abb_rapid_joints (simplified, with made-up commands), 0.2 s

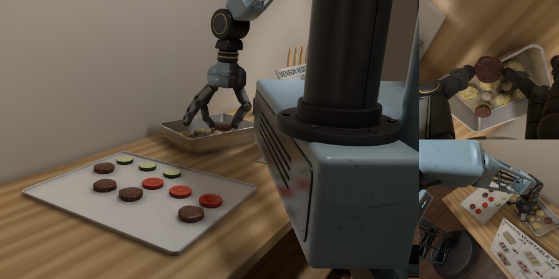R joints 3 57 32 87 -35 45 -51, 776 241 98, -1 5 -100, -5 100 5, 47, tips 0 -37 176, 30 108 170, 0 34 178, -30 107 169. Torso joints 644. Camera -340 304 398, 95 -2 -31, -2 -100 2
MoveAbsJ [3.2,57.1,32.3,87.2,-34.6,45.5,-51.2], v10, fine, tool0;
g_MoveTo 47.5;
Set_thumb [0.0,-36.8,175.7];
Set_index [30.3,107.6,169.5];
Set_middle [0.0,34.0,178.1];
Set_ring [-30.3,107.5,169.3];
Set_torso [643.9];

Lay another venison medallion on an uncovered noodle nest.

MoveAbsJ [4.3,60.5,32.6,78.7,-33.9,49.5,-55.9], v300, fine, tool0;
g_MoveTo 32.5;
Set_thumb [0.0,-32.9,175.0];
Set_index [30.3,107.5,169.6];
Set_middle [0.0,28.8,176.8];
Set_ring [-30.3,108.3,168.9];
